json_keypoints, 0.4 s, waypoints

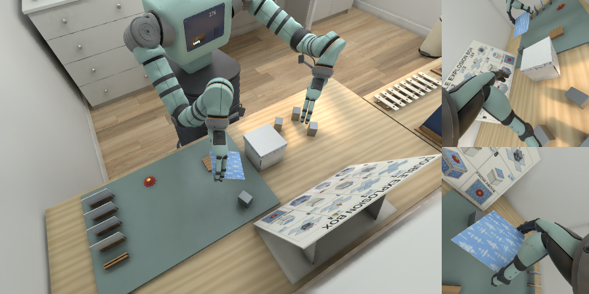R 536 -302 166, -9 -23 -97, 85 -52 4, 81, tips 13 -16 101, 18 94 102, 3 93 104. L 564 79 159, -1 0 -100, -49 87 1, 81, tips 13 31 89, 18 -110 89, 3 -111 91. Base. Camera 850 -494 740, -49 34 -80, 63 77 -7
{"right": {"points": [547.5, -274.5, 282.5, 493.3, -275.2, 164.2, 578.9, -328.0, 168.1], "thumb": [12.8, -15.8, 100.7], "index": [17.6, 93.6, 102.0], "middle": [3.4, 93.3, 103.7]}, "left": {"points": [565.2, 78.0, 279.2, 539.7, 122.4, 159.6, 589.2, 34.8, 158.8], "thumb": [12.8, 31.4, 89.1], "index": [18.2, -110.4, 89.4], "middle": [3.3, -110.8, 90.6]}, "base": [0.0, 0.0, 0.000]}

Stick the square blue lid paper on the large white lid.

{"right": {"points": [540.6, -184.1, 285.2, 486.8, -194.5, 167.2, 580.5, -231.0, 170.5], "thumb": [13.2, -10.1, 102.5], "index": [17.0, 89.0, 103.4], "middle": [3.6, 90.6, 104.5]}, "left": {"points": [565.1, 78.1, 279.0, 539.7, 122.5, 159.4, 589.1, 34.9, 158.6], "thumb": [12.8, 31.5, 89.0], "index": [18.1, -110.4, 89.4], "middle": [3.3, -110.8, 90.5]}}
